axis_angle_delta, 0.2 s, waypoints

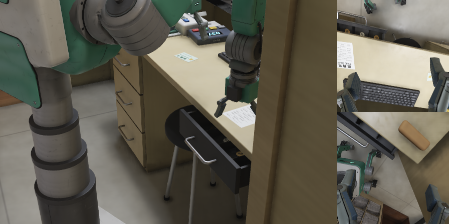R 331 -331 217, 0 0 -100, 0 -100 0, 116. L 543 17 316, 1 0 -100, 0 100 0, 116. Base. Camera -556 -877 854, 64 58 -50, 66 -75 -1

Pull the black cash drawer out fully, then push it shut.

right position: 0.4 -0.2 -0.3; rotation: 0.41 0.90 -0.16 0.3
left position: 0.4 -0.2 -0.3; rotation: 0.39 0.91 -0.12 0.3
base: -0.1 0.0 0.0
